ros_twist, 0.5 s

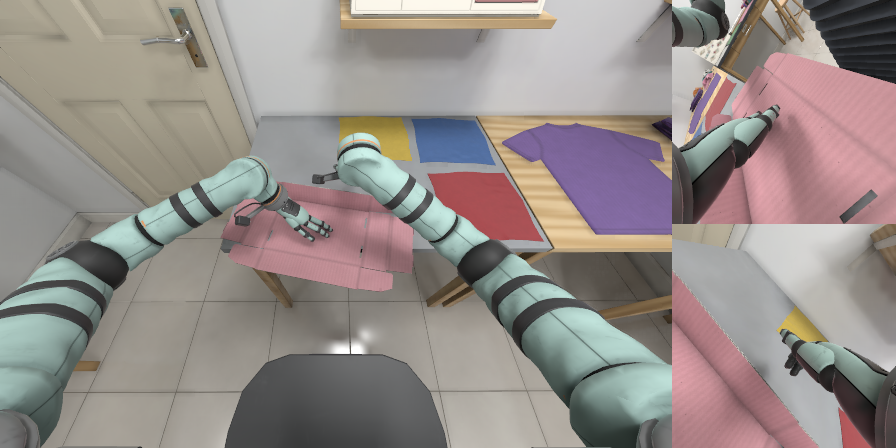R 579 -37 836, -1 0 -100, 100 -9 -1, 0, tips 54 80 67, 19 67 89, 4 70 94. L 496 104 766, 13 12 -98, 17 97 14, 23, tips 47 -87 62, 22 -120 81, 1 -126 88. Base. Head 0 45. Camera 180 1 1281, 54 0 -84, 0 -100 0

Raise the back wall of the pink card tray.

right_twist: {linear: {x: -0.031, y: -0.056, z: 0.023}, angular: {x: 0.00, y: 0.06, z: 0.52}}
right_gripper: {position: 0.000}
right_thumb: {thumb_x: 0.000, thumb_y: 0.000, thumb_z: 0.000}
right_index: {index_x: 0.000, index_y: 0.000, index_z: 0.000}
right_middle: {middle_x: 0.000, middle_y: 0.000, middle_z: 0.000}
left_twist: {linear: {x: 0.033, y: 0.015, z: 0.000}, angular: {x: 0.00, y: 0.00, z: 0.00}}
left_gripper: {position: 0.009}
left_thumb: {thumb_x: 0.000, thumb_y: 0.000, thumb_z: 0.000}
left_index: {index_x: 0.000, index_y: 0.000, index_z: 0.000}
left_middle: {middle_x: 0.006, middle_y: -0.007, middle_z: -0.004}
cmd_vel: {linear: {x: 0.000, y: 0.000}, angular: {z: 0.000}}
head: {pan: 0.00, tilt: 0.00}
